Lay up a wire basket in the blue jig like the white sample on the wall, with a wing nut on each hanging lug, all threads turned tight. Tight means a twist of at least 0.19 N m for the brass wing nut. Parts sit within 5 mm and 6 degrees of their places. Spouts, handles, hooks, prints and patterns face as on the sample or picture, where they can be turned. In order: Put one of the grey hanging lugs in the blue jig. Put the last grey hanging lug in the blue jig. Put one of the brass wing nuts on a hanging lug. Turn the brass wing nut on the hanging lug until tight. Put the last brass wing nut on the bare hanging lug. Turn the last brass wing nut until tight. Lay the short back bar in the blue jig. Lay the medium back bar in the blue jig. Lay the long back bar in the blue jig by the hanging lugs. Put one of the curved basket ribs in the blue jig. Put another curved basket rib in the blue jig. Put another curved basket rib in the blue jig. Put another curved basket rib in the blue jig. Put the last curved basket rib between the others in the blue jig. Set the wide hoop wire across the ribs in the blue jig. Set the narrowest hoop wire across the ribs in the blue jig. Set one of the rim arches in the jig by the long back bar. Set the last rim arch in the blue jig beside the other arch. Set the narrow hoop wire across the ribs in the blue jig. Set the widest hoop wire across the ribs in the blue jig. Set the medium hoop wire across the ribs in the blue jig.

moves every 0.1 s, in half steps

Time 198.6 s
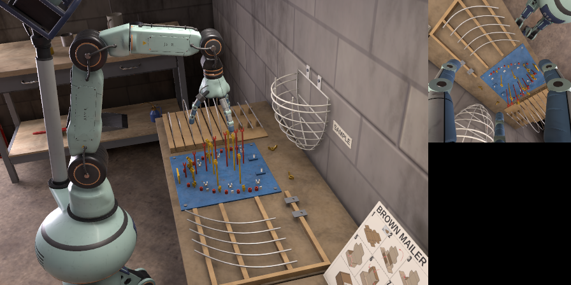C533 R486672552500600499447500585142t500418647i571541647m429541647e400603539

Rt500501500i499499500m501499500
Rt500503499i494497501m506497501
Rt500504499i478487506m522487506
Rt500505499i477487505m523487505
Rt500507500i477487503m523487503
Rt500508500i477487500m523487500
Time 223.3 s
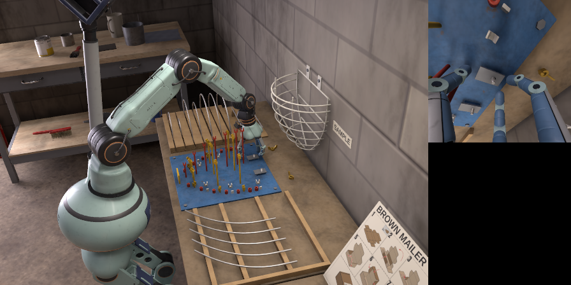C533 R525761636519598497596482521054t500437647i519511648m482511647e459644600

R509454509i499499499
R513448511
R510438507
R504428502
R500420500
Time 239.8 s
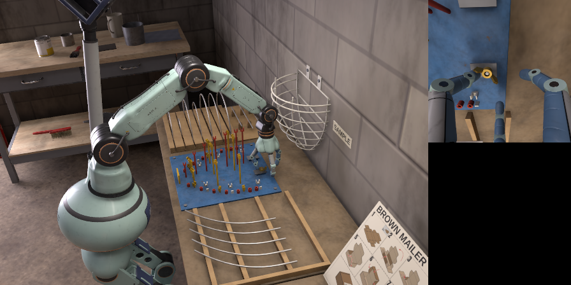C533 R533761604504600495595495468078t500454647i541524647m459524647e467645585

R526496528513502488500t500498500
R535494511507500483500
R537494493497500482500
R528494477489500485500
R515496467484502492500
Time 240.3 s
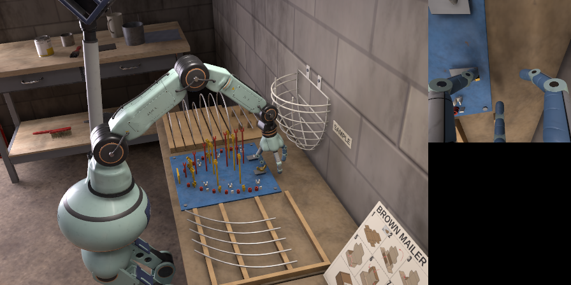C533 R542760606517599499593484468081t500450647i541524647m459524647e467644585

R499498464483502500500t500502500
R481502467484500509500t500502500
R469506481489500515500
R462508498498500518500
R466508517507500517500
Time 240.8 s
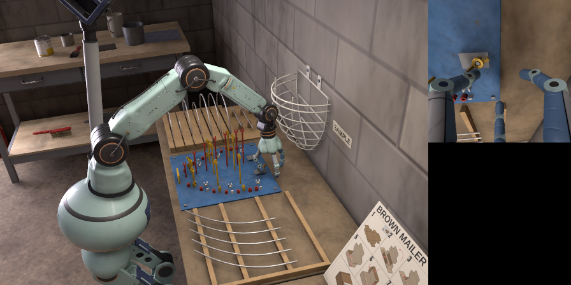C533 R536760600508599489594489469079t500454647i541524647m459524647e467645585

R477506529515500511500
R494504536517500503500
R513500535518500494500
R528498524513502488500t500498500
R536494509504502482500t500499499
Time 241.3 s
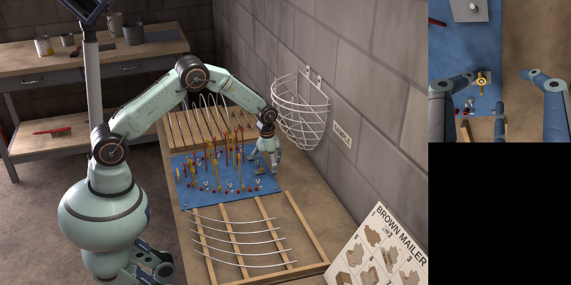C533 R536761608508600502594493468080t500451647i541524647m459524647e467645585

R537494493497500482500
R530494476489500485500
R513496466483502493500t500503500
R496498464481502501500
R481502470484500509500t500503500
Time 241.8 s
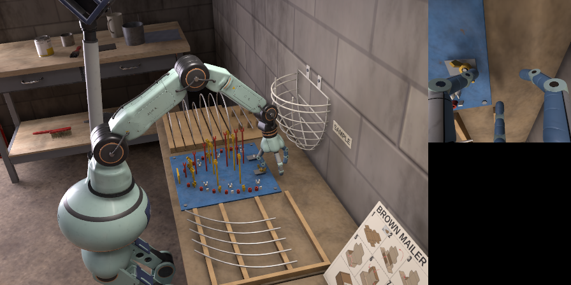C533 R542760602517598492593481468080t500451646i541524647m459524647e467644585

R468506479492500516500
R463508500500500517500
R467508519507500517500t500499501
R479506530513500511500t500498501
R499504536518500502500
